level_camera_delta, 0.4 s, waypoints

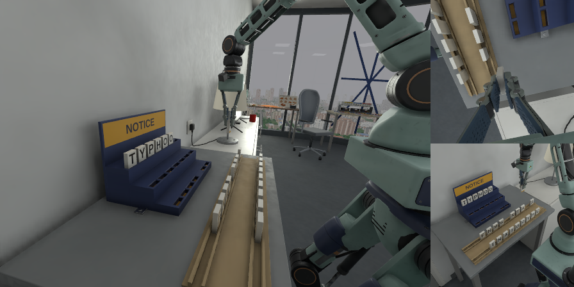R 66 128 787, 2 100 -1, -97 2 23, 11. Base. Camera 312, 2 28 96, 100 -6 0

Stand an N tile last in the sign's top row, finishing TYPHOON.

R355475471500500501489 B500500500
